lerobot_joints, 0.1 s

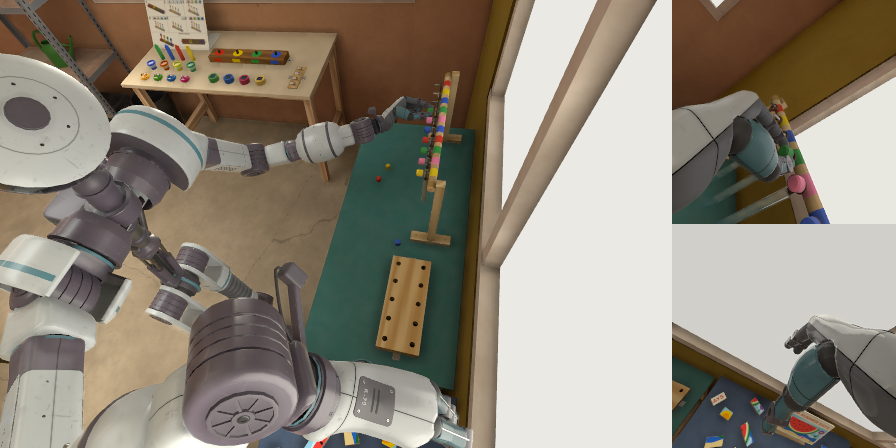R joints 112 49 -66 95 -105 96 -138, 710 -264 745, 0 0 -100, 100 0 0, 119, tips 21 -14 152, 30 130 154, 6 130 155. L joints 6 36 23 90 -24 -22 146, 660 779 329, 100 0 -2, 0 -100 0, 6, tips 21 -37 153, 24 -74 154, 9 -55 79. Torso joints 561. Base. Camera 717 -313 1253, -24 50 -83, 96 26 -13
{"right_j1.pos": 111.7, "right_j2.pos": 49.2, "right_j3.pos": -66.4, "right_j4.pos": 94.9, "right_j5.pos": -105.1, "right_j6.pos": 96.0, "right_j7.pos": -138.4, "right_grip.pos": 100, "right_thumb_x.pos": 21.3, "right_thumb_y.pos": -13.6, "right_thumb_z.pos": 151.9, "right_index_x.pos": 30.0, "right_index_y.pos": 129.6, "right_index_z.pos": 153.6, "right_middle_x.pos": 5.7, "right_middle_y.pos": 130.3, "right_middle_z.pos": 154.5, "left_j1.pos": 6.1, "left_j2.pos": 36.4, "left_j3.pos": 22.6, "left_j4.pos": 90.2, "left_j5.pos": -23.6, "left_j6.pos": -21.9, "left_j7.pos": 146.5, "left_grip.pos": 5, "left_thumb_x.pos": 21.3, "left_thumb_y.pos": -37.4, "left_thumb_z.pos": 152.6, "left_index_x.pos": 24.0, "left_index_y.pos": -73.6, "left_index_z.pos": 154.4, "left_middle_x.pos": 9.0, "left_middle_y.pos": -55.0, "left_middle_z.pos": 79.0, "t1.pos": 561.2, "forward.pos": 0.0, "left.pos": 0.0, "turn_left.pos": 0.0}

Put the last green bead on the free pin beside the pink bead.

{"right_j1.pos": 111.7, "right_j2.pos": 49.1, "right_j3.pos": -66.4, "right_j4.pos": 94.8, "right_j5.pos": -105.0, "right_j6.pos": 96.0, "right_j7.pos": -138.4, "right_grip.pos": 100, "right_thumb_x.pos": 21.2, "right_thumb_y.pos": -13.5, "right_thumb_z.pos": 151.9, "right_index_x.pos": 30.0, "right_index_y.pos": 129.5, "right_index_z.pos": 153.6, "right_middle_x.pos": 5.7, "right_middle_y.pos": 130.2, "right_middle_z.pos": 154.5, "left_j1.pos": 6.2, "left_j2.pos": 36.5, "left_j3.pos": 22.5, "left_j4.pos": 90.2, "left_j5.pos": -23.6, "left_j6.pos": -22.0, "left_j7.pos": 146.4, "left_grip.pos": 0, "left_thumb_x.pos": 22.3, "left_thumb_y.pos": -44.6, "left_thumb_z.pos": 150.9, "left_index_x.pos": 24.9, "left_index_y.pos": -67.2, "left_index_z.pos": 152.5, "left_middle_x.pos": 9.0, "left_middle_y.pos": -55.1, "left_middle_z.pos": 79.0, "t1.pos": 561.1, "forward.pos": 0.0, "left.pos": 0.1, "turn_left.pos": 0.0}
